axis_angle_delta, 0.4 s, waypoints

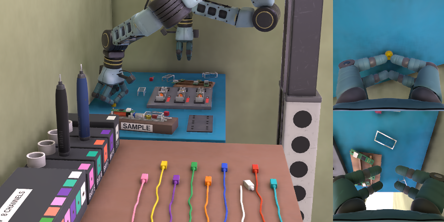R 280 -315 74, 0 1 -100, -1 -100 -1, 23, tips 19 -20 109, 19 20 109, -19 19 109, -19 -19 109. L 506 39 2, 13 -8 -99, 51 86 0, 5, tips 18 11 109, 19 -10 109, -19 -6 108, -19 7 108. Base. Camera 160 1763 526, 9 -95 -30, -100 -9 0

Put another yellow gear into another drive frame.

right position: 0.0 0.0 0.0; gripper: 2.3; thumb: 0.0 0.0 0.0; index: 0.0 0.0 0.0; middle: 0.0 0.0 0.0; ring: 0.0 0.0 0.0
left position: -2.5 -2.2 2.9; rotation: -0.05 0.01 -1.00 9.3; gripper: 0.0; thumb: 0.0 -0.2 -0.1; index: 0.0 0.4 -0.2; middle: 0.0 0.2 -0.2; ring: 0.0 -0.2 -0.2
